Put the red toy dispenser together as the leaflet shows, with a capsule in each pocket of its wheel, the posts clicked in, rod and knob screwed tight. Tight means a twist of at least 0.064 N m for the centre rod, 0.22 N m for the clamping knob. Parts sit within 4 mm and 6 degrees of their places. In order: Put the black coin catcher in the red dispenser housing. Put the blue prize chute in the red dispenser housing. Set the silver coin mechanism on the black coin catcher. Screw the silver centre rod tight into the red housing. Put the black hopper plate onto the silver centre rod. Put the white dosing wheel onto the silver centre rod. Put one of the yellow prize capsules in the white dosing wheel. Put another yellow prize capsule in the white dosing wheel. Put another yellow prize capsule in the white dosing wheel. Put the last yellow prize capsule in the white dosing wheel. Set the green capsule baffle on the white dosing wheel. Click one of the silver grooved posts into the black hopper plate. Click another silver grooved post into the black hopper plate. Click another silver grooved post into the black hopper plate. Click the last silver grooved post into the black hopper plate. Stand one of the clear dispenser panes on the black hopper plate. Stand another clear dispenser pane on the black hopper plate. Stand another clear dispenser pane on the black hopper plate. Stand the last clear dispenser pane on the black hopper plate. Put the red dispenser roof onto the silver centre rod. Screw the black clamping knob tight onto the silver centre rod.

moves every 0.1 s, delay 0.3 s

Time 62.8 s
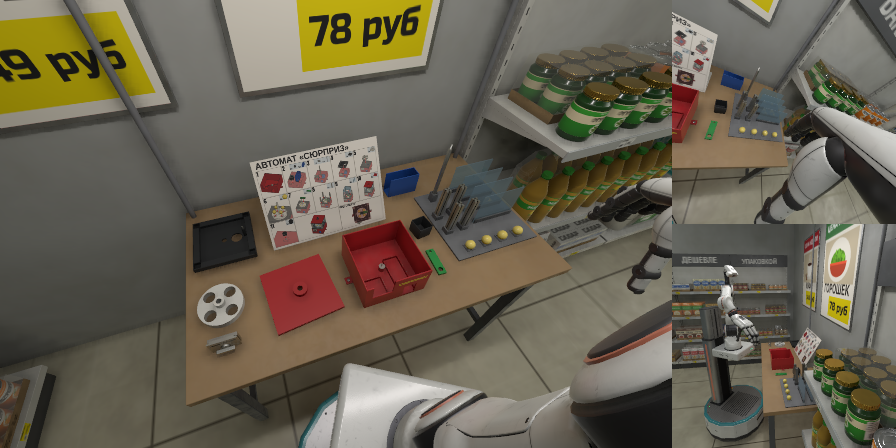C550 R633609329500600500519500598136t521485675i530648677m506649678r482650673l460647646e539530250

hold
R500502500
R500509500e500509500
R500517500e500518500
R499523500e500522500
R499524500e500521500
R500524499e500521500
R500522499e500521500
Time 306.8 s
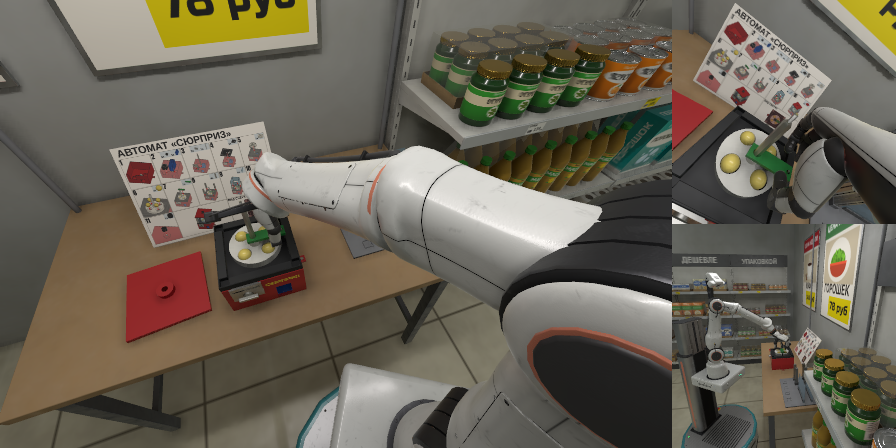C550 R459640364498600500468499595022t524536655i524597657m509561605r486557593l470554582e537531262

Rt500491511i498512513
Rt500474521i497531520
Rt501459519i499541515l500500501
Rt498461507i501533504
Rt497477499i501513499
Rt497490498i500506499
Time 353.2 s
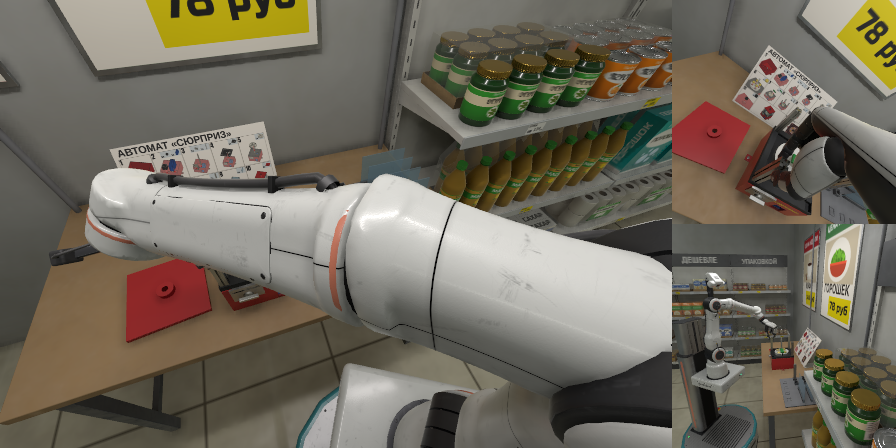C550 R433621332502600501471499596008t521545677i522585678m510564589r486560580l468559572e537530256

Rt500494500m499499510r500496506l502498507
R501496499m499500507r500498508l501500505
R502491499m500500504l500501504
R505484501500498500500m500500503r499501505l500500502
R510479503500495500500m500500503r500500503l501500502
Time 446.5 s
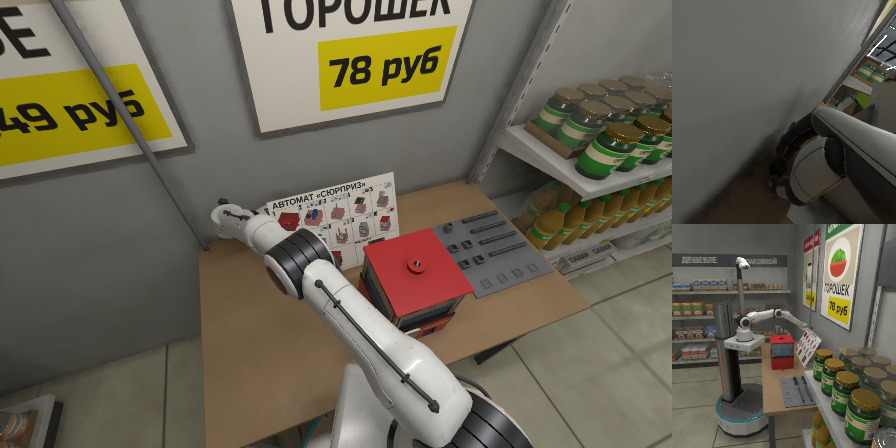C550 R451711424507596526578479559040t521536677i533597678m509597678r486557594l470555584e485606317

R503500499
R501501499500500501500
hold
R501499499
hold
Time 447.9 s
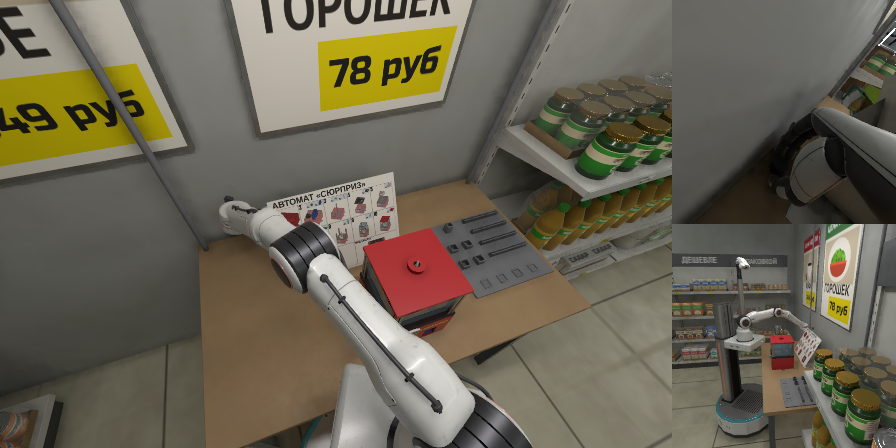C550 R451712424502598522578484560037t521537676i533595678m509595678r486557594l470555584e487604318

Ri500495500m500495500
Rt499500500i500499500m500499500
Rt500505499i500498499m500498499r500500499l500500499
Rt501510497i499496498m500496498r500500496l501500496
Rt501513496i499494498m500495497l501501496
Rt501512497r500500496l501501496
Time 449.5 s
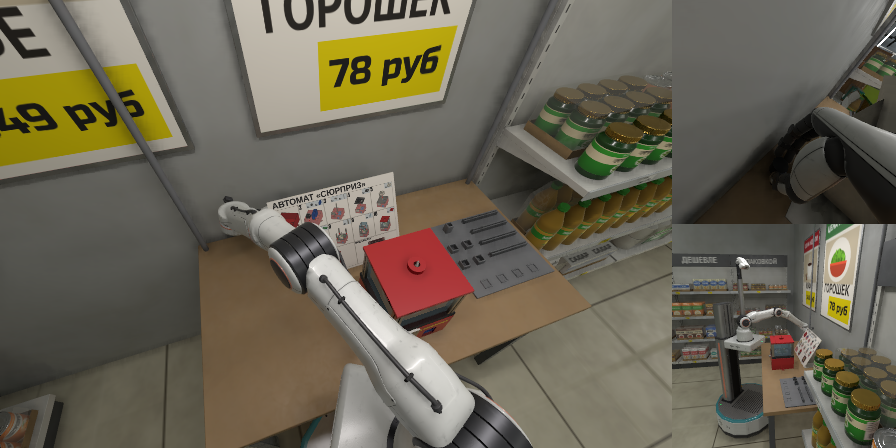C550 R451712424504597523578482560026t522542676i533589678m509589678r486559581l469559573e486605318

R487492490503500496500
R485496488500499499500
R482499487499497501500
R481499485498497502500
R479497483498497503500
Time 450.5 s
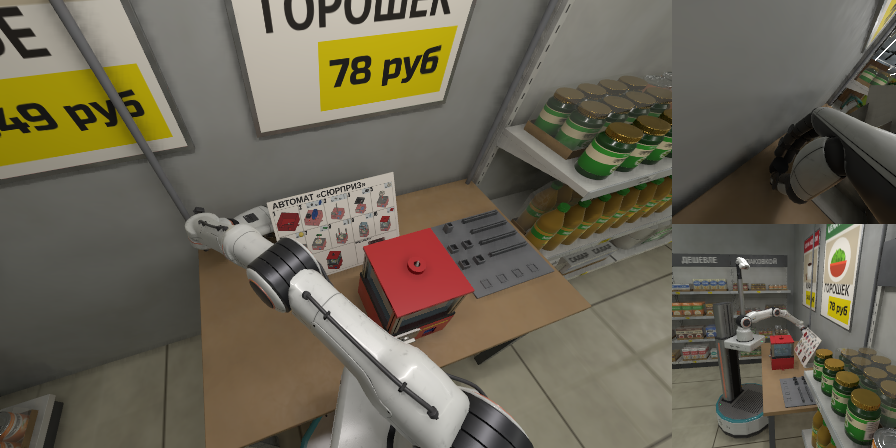C550 R432706411505597525573480565026t522542676i533589678m509589678r486560580l469560572e478604309

R496449476498499501500
R503443473499499501500
R508442469
R511445465
R513448461499500499500
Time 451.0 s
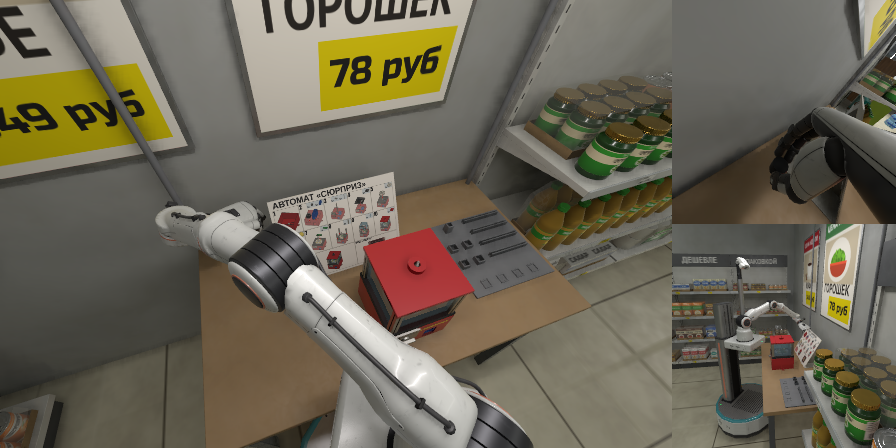C550 R425681396499597523570485569026t522542676i533589678m509589678r486560580l469560572e480581301

R517453458
R520456456499500499500
R524459455
R528462454499500499500
R533467454499500498500
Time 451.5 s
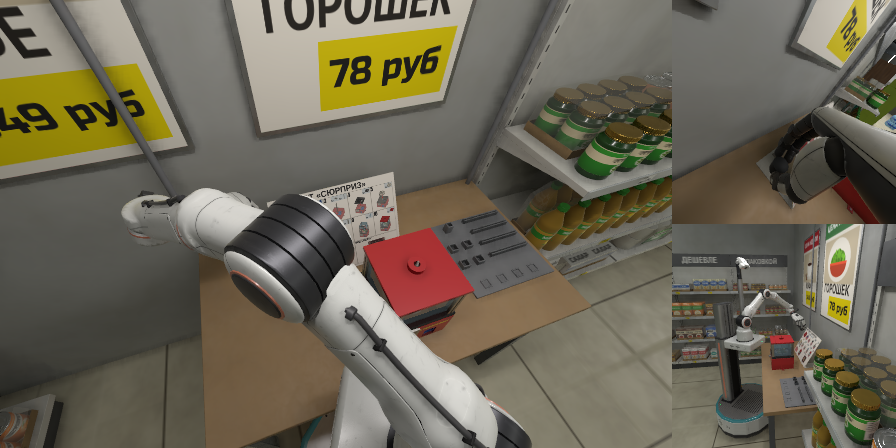C550 R432657376498597523570485570026t522542676i533589678m509589678r486560580l469560572e493554285

R539470455499500498500
R545474460499500499500
R551478466499500499500
R556483473
R559487481
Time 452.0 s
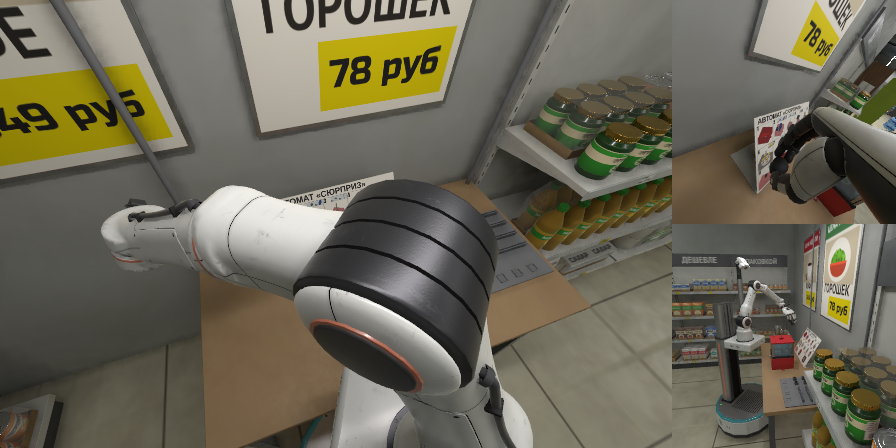C550 R451639352498597523569484571026t522542676i533589678m509589678r486560580l469560572e516536268

R563491491499500498500
R565494501
R565497511
R563499518
R561500525500500499500
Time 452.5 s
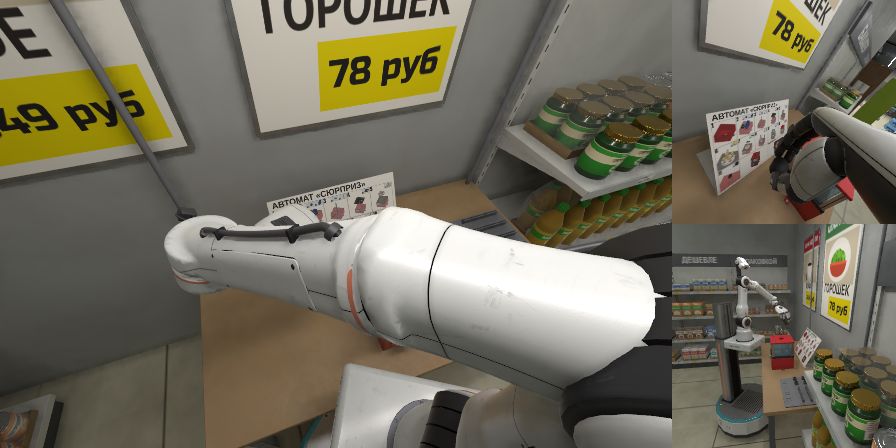C550 R483633345498597523567485572026t522542676i533589678m509589678r486560580l469560572e544530253

R559501530501500499500
R557502535
R554503539
R550504541502501498500
R546504541
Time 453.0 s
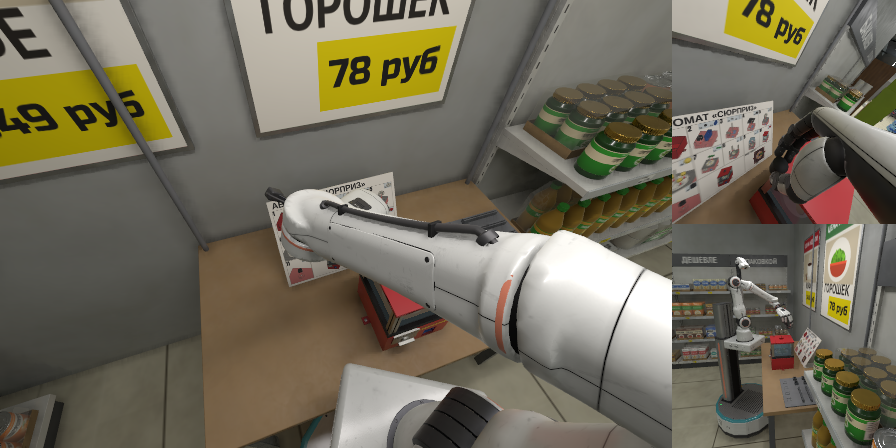C550 R514633359497598521567486573026t522542676i533589678m509589678r486560580l469560572e552531242

R536504533502500498500
R524503523
R513501512
hold
R502499500
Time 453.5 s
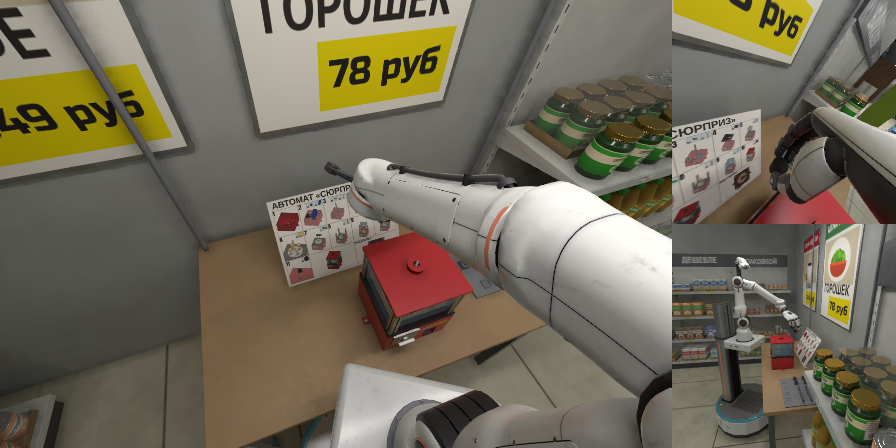C550 R535636378498598521566486574026t522542676i533589678m509589678r486560580l469560572e545530249

hold
hold
hold
B498499500
B490495500
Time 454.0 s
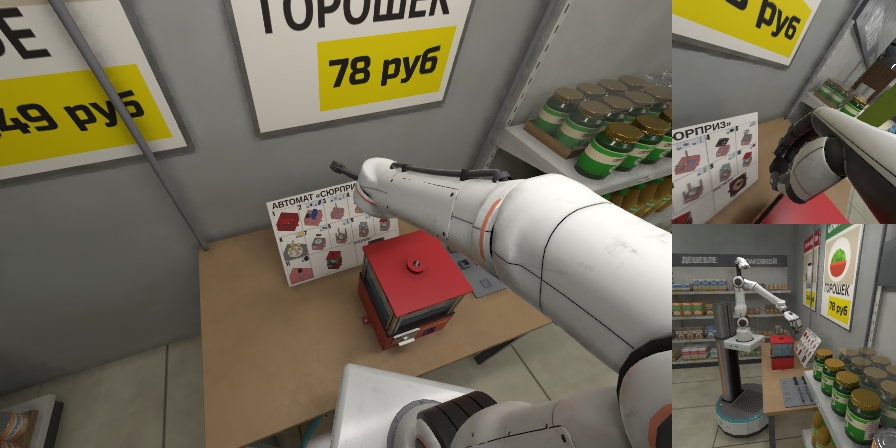C550 R536636379499597522566484573026t522542676i533589678m509589678r486560580l469560572e545530250

B478487500
B466480500
B456475500
B453474500
R500499500501500500500 B455475500
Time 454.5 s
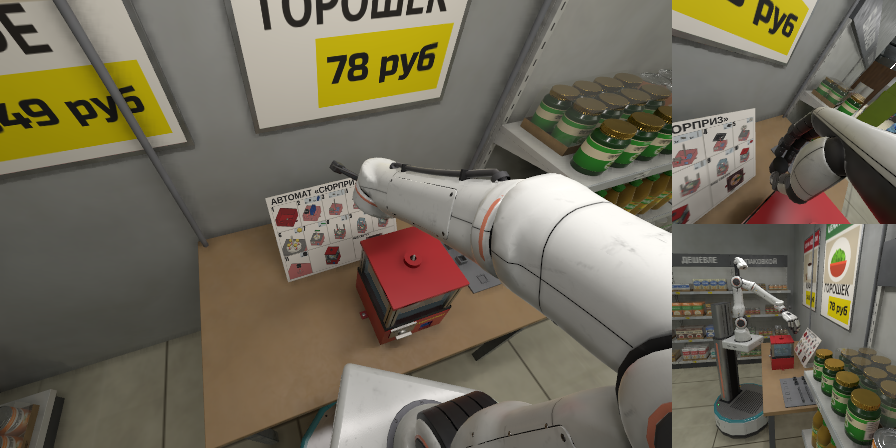C550 R537636378500598522566484573026t522542676i533589678m509589678r486560580l469560572e545530249

R500500501 B461478501
B471483501
B484490500
hold
R500501503
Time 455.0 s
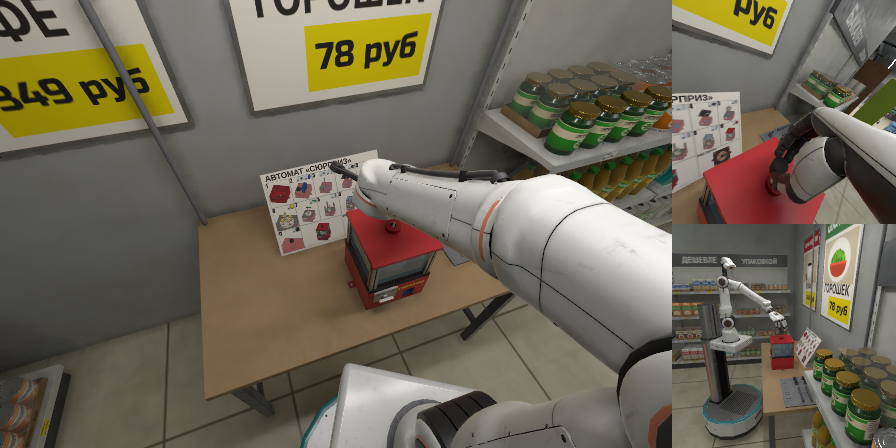C550 R536636379499597523566483573026t522542676i533589678m509589678r486560580l469560572e545530251

hold
hold
Rt502512497r500501499
hold
hold
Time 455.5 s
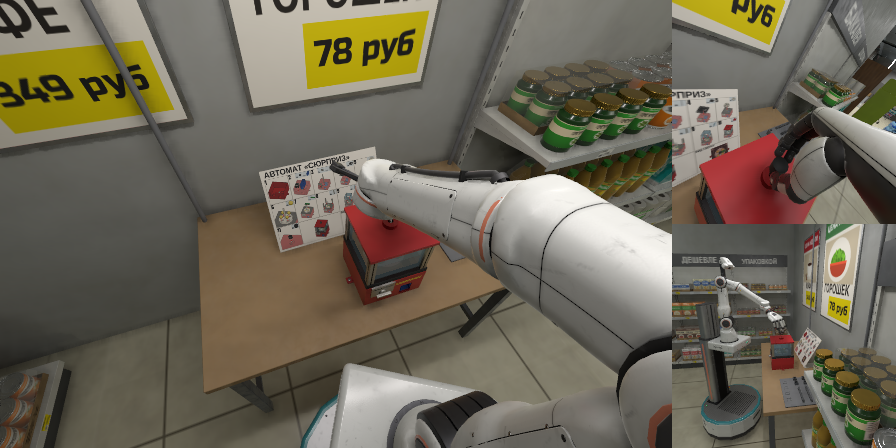C550 R536636379500597523566483573026t522542676i533589678m509589678r486560580l469560572e545530250

R501502500
R502505500
R502507499500500501500
R502506499
R502503499
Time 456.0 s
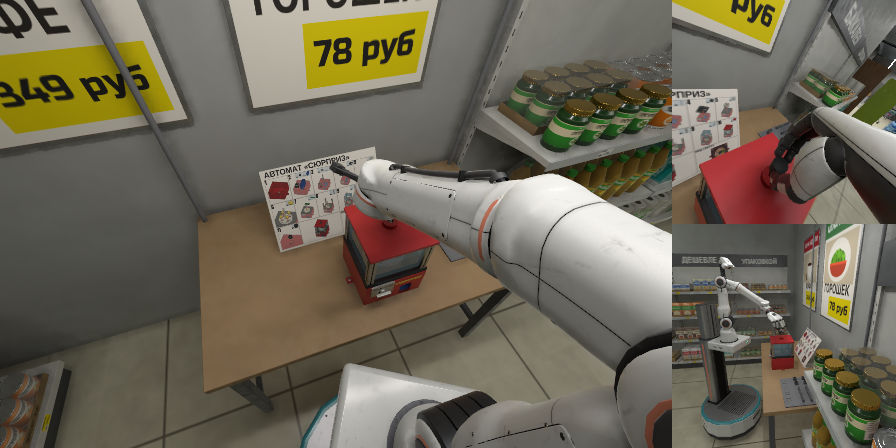C550 R537637379499597523566483573026t522542676i533589678m509589678r486561579l469560572e545530251

hold
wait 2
R501500500
R502502500502500500500
R502504500
R501504499
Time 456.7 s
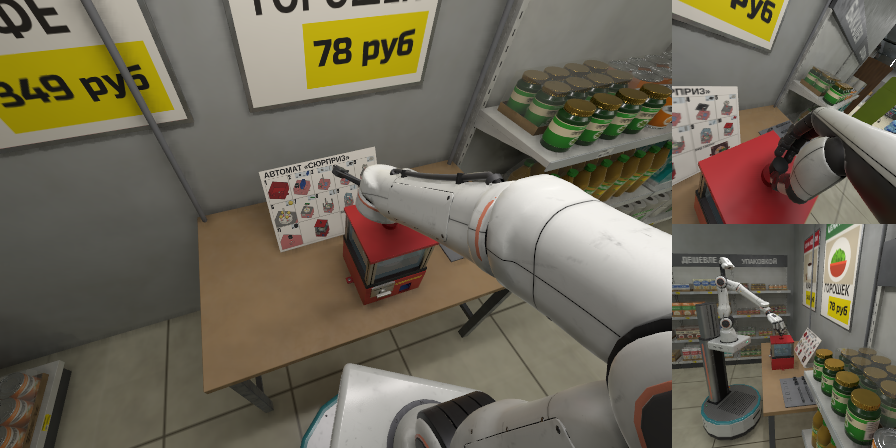C550 R537639379499597523566484573026t522542676i533589678m509589678r486561579l469560572e545530251

R500504500
R500505499
R501505499
R501504499
R501503499
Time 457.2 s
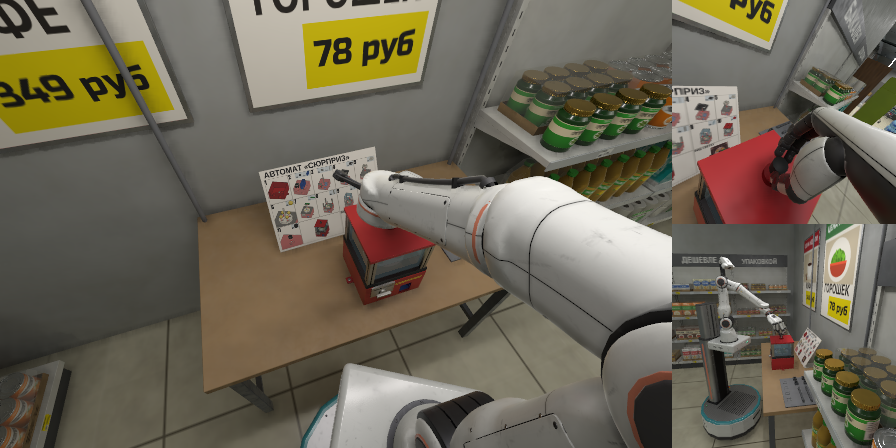C550 R537642380499597525566483573026t522542676i533589678m509589678r486561579l469560572e544530253

hold
R501499500
hold
hold
hold
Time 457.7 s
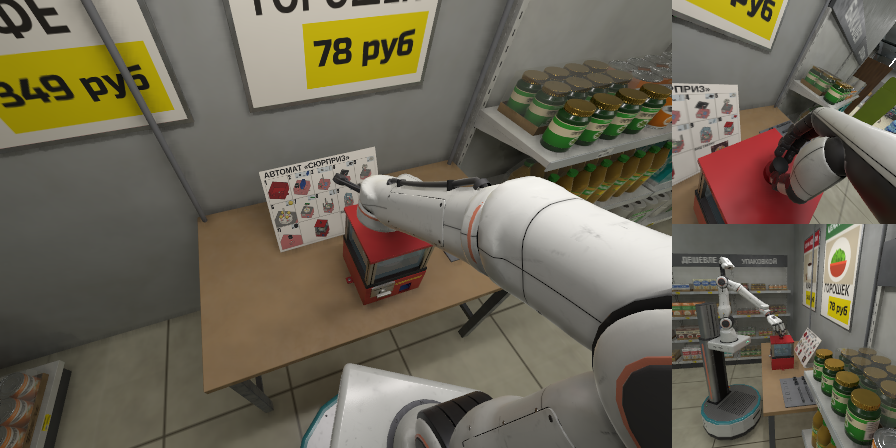C550 R537643379499597525566482573026t522542676i533589678m509588678r486561579l469560572e544530253

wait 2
R500500500500515500500t500512497m499496498
R499500500500530500500
R498500501500536500500
R498500501500539500500
R498500501499542500500
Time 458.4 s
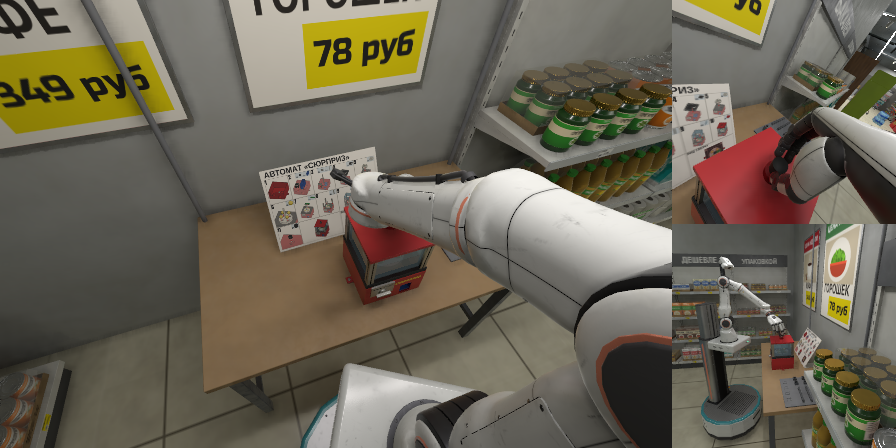C550 R537643380504597525581482556026t521541676i533589678m508588677r486561579l469560572e542530260

R498500501499545500500
R498500501499548500500
R499500502499549500500
R500500502499549501500
R500500502499549501500
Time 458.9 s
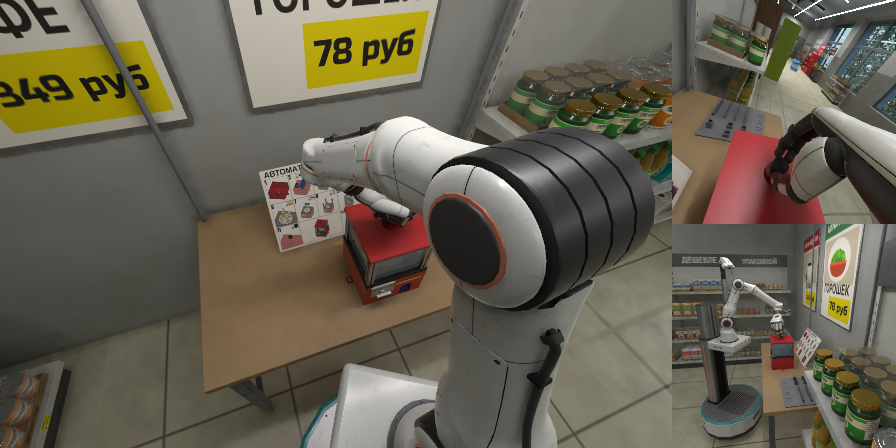C550 R537643379520597515596483480026t520542676i533589678m508589677r486561579l469560572e529539288

R500500502499538501500t501506499i500497499m500497499
R500500501500521501500t499500500i500499500m500499500
R502500498501507508500t500499500i500501500m500501500
R505501498503503521500t500498500m500501500
R512501497503499522500t500497500i499501500m500502500
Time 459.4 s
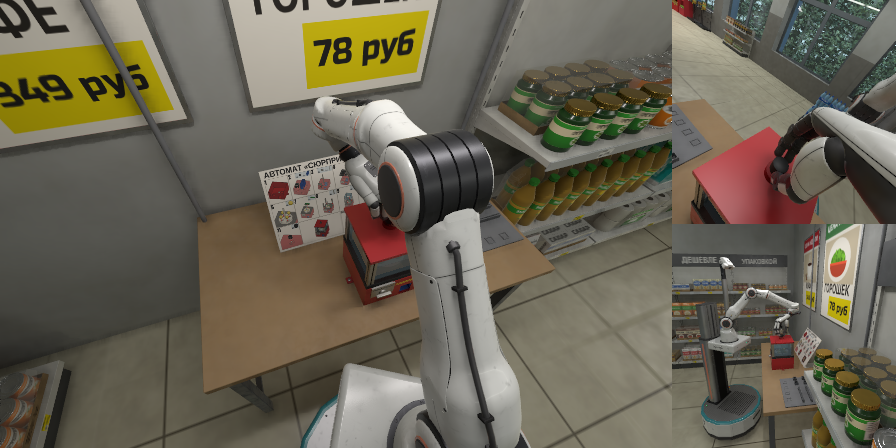C550 R537643380525597497558483420027t520542676i534590678m508590678r486561579l469560572e527554310

R521500495502494512500t500497500i499502500m500503500
R523499492501492504500t501493500i500508500m500508500r500498505l501498504
R522498490501493500500l500498504
R519499487500494499500t503503499r500496506l501497508
R514499484500495499500t501508499r500498507l500499505
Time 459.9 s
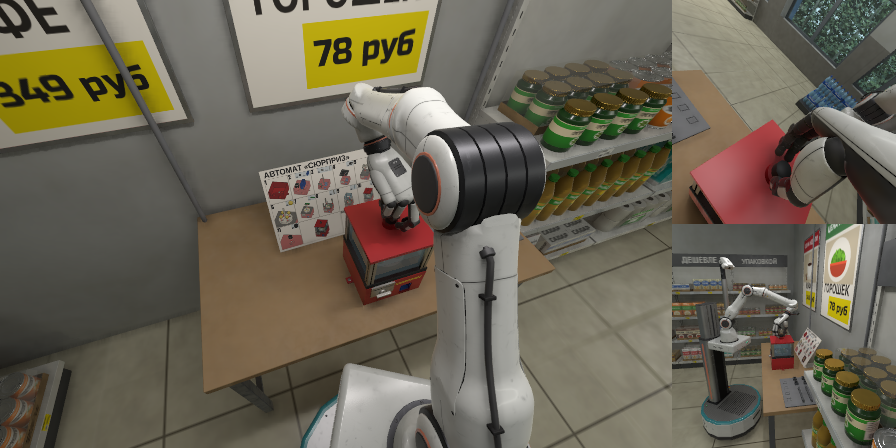C550 R543644378499600501564501423044t519529677i533594678m508595678r486560581l469559573e535547303

R507499482499495499500t497512499r500499506l500500504
R500499481499494499500t493513499r500501505l501500502
R493499484499493500500t489510499r500500503l501500502
R487500489499493500500t488502499r500500503l501500502
R484500496499494499500t490496500l500500502
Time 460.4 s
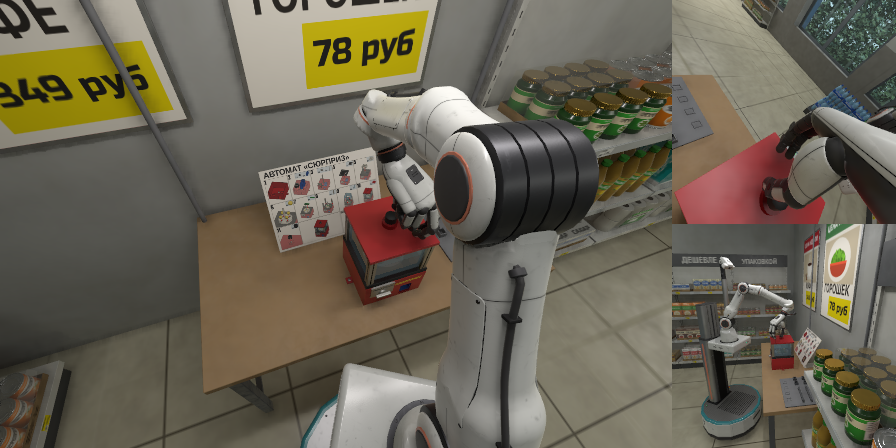C550 R548644372500600501571501430042t530536676i534599678m508599678r486557591l469557581e537541295

R483500502500494499500t493491501l500499502
R486500508500494499500t497488502
R490500513500494500500t500487502l501499501
R496499516500494500500t503490502
R502499517500494500500t505493502
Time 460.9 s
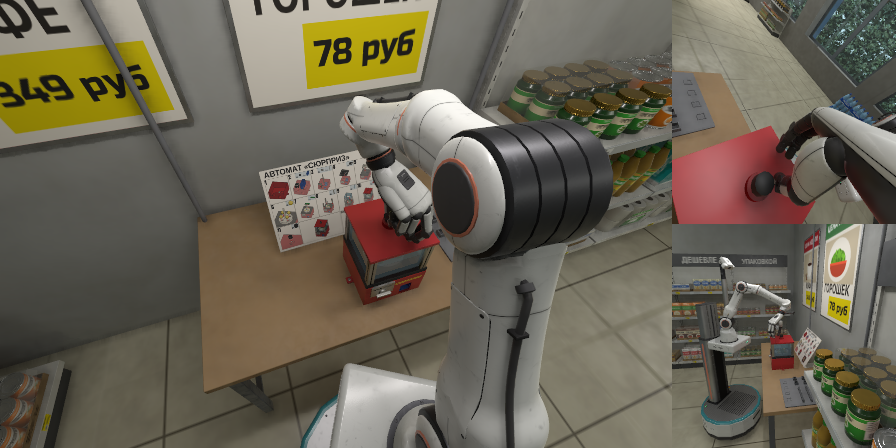C550 R541644371500600501579501438039t515538675i534599678m508599678r486557594l469556584e535541294

R507499515500495500500t507496501
R513499512501495500500t507500500
R516499507501495500500t506503500
R518498501501495500500t505506500
R517498495501495500500t503509499
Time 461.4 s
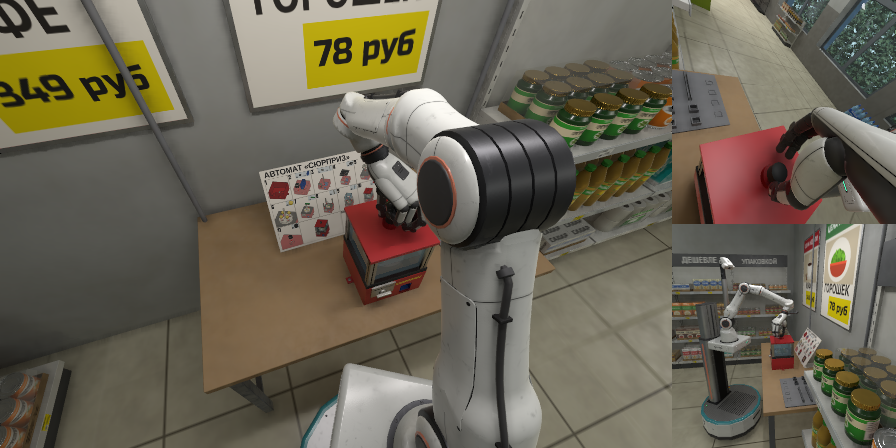C550 R543644379500600500585500448054t520524677i534599678m508599678r486557594l470555585e534543298

R515499489501495499500t501511499
R510499485500494499500t498512498
R504499482500494500500t494511499
R497499483500494500500t490506499
R491500485500494500500t489500500
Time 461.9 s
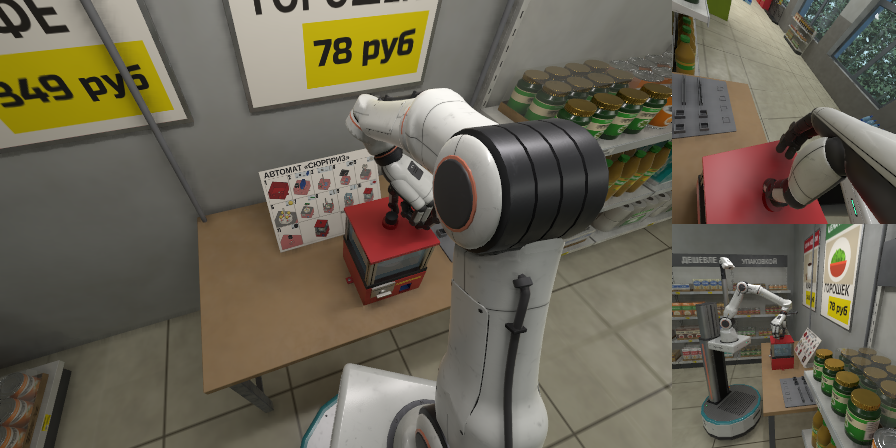C550 R550644377500600501590501456046t531532677i534599678m508599678r486557594l470555585e536540292

R486500491499494499500t490494500
R483500497499494499500t493490501
R484501503500494500500t497488502
R486501509500494500500t501486503
R490500513500495500500t504487502
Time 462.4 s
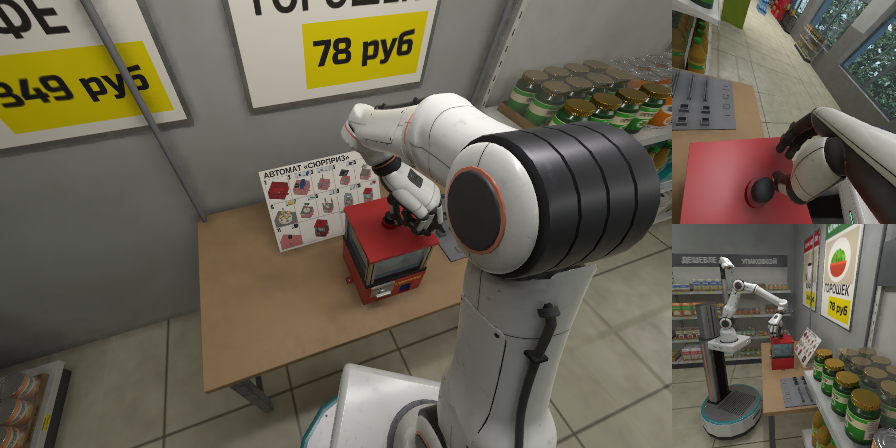C550 R546644372500600501594500466034t517543674i534599678m508599678r486557594l470555585e536537287

R495499517500495500500t507490502
R502499517500495500500t508496501
R508499515500495500500t507500500
R513499510501495500500t504503500
R517499505501495500500t503505500
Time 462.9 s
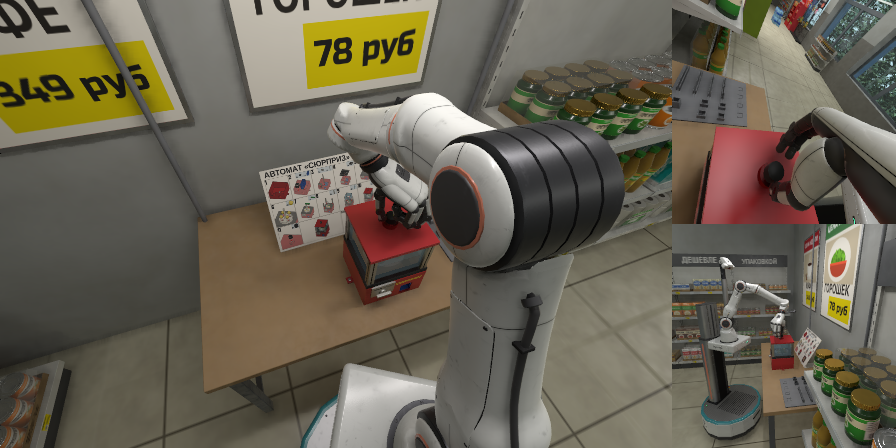C550 R542644379500600500597500476052t519525677i534599678m508599678r486557594l470555585e534539290

R518499499501495500500t501507500
R516499494501494500500t499510499
R513499488500494500500t497512498
R509499484500495500500t493511498
R502499482500494500500t490506499
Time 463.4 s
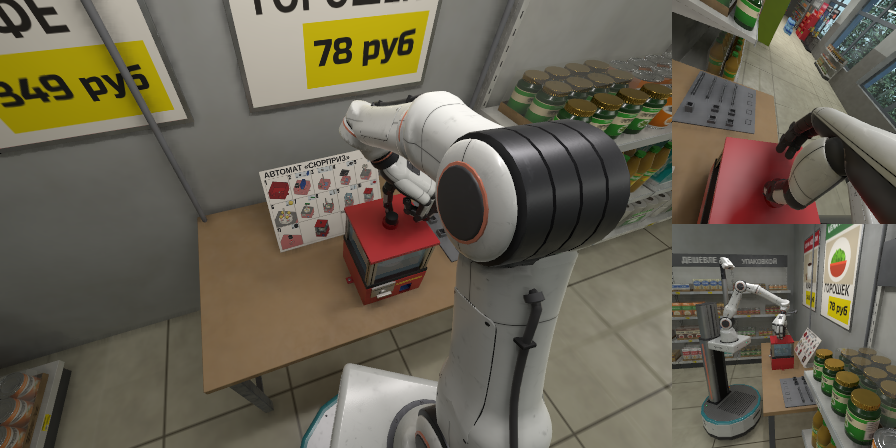C550 R549644382500600501599500486052t528526678i534599678m508599678r486557594l470555585e536538288

R495500483500494500500t489500500
R489501487500494500500t491495501
R484501492500494499500t494492501
R482500497500494499500t497489502
R483500504500494500500t501487502
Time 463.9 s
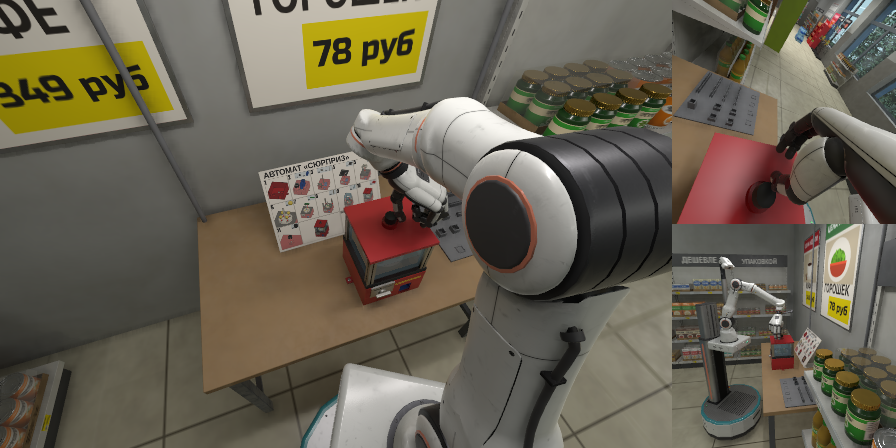C550 R549644376499600501600501496035t519543675i534599678m508599678r486557594l470555585e538535281

R487500510500495500500t504488502
R490500515500495500500t507491501
R496499517500495501500t509496501
R503499517500495501500t509500500
R509499514501495500500t506504500
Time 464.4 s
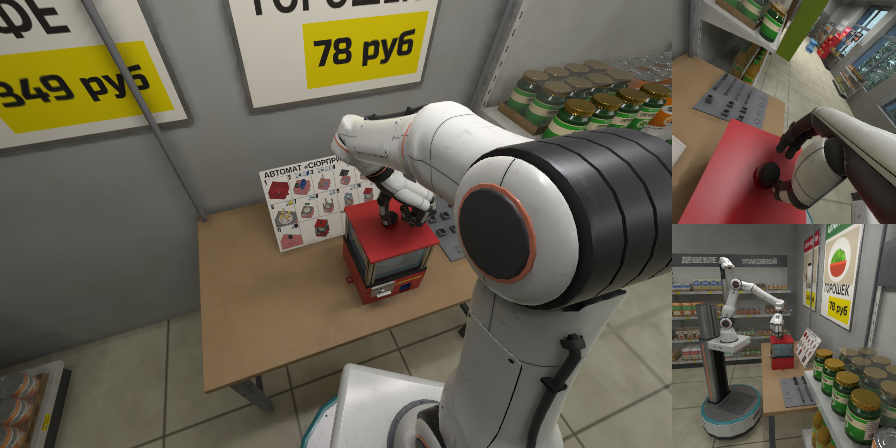C550 R542644379501600501600499507051t515527677i534599678m508599678r486557594l470555585e536535282

R513499510501495500500t504507500
R516499504501495500500t502509500
R518499498501494500500t500510499
R516499492501494500500t497510499
R512499487500495500500t494508499
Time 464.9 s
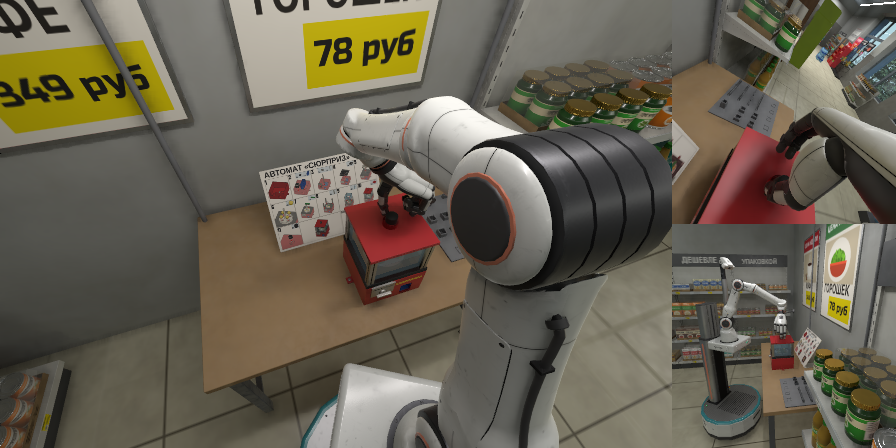C550 R546644386500600500599500517053t527525678i534599678m508599678r486557594l470555585e537536284

R506500484500495500500t490505499
R499500483500494500500t489500499
R493500484500494500500t491495500
R487500487500494500500t493491501
R484500492500494500500t496488502
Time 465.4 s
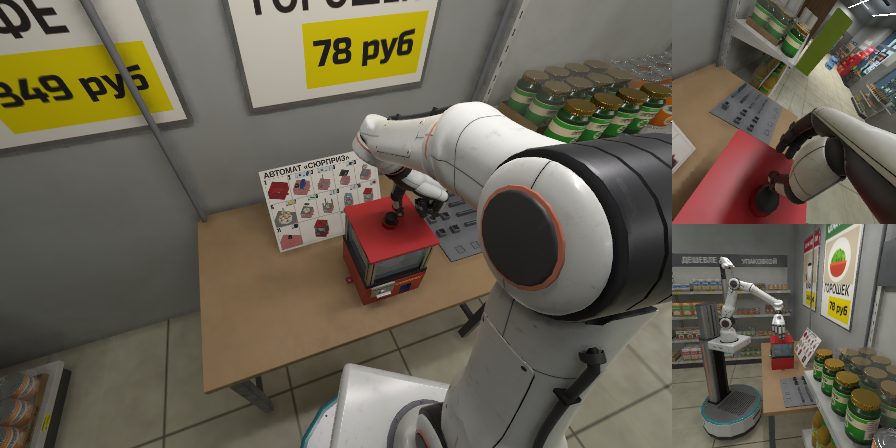C550 R551644381500600501596500526035t523543675i534599678m508599678r486557594l470555585e539533276

R482501499500494500500t500486502
R483500505500495500500t503488502
R485500511500495500500t507491502
R491500515500495500500t509496501
R498500517500495500500t509501501
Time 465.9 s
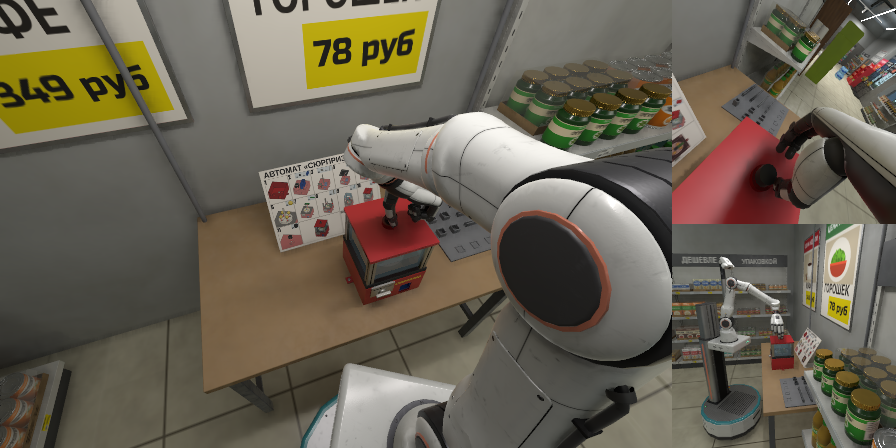C550 R543644379500600501593500537047t513531676i534599678m508599678r486557594l470555585e539532273

R504499516500495501500t507504500
R510499513501495501500t504507500
R511499508501496500500t502509499
Rt499510499
R503499499t496511499
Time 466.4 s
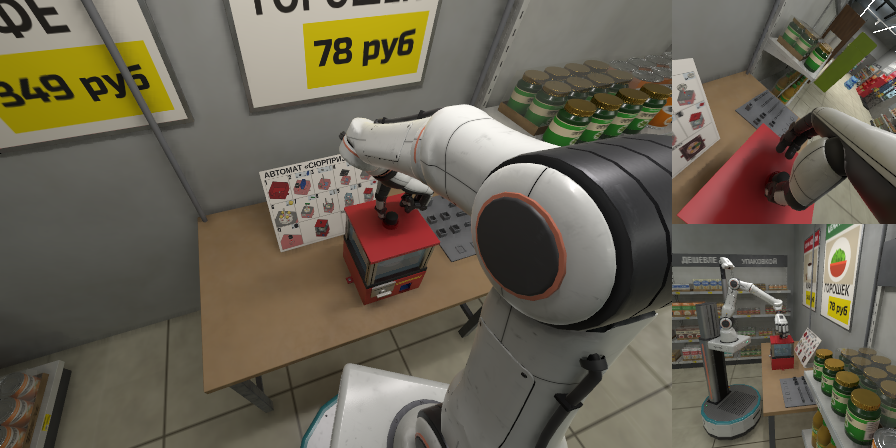C550 R542644388500600500589500546054t525524678i534599678m508599678r486557594l470555585e538534277

Rt495509499
R502499498t494508498
R503499498500499500500t493506498
R508499498500497500500t492504499
R514499497500496500500
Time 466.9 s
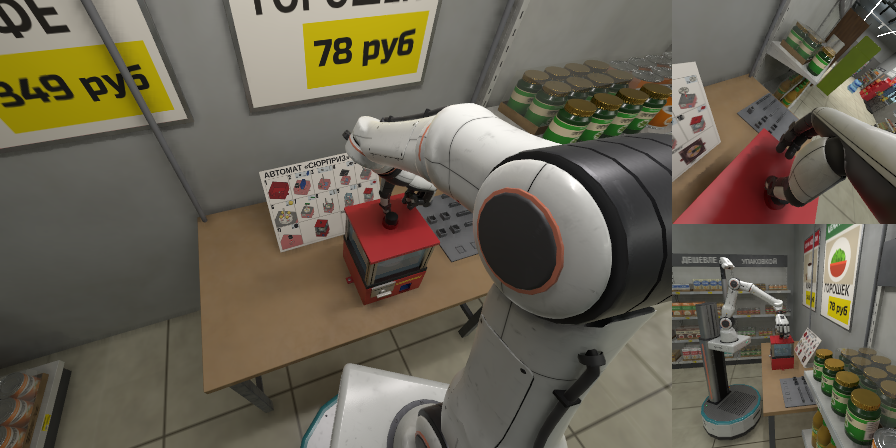C550 R544644389500600501588500547044t526534677i534599678m508599678r486557594l470555585e538534278

R516500492500495500500t491500500
R512500488500494500500t492497500
R507500485500494500500t494494501
R501500483501494500500t497492501
R494500484501494500500t499492501
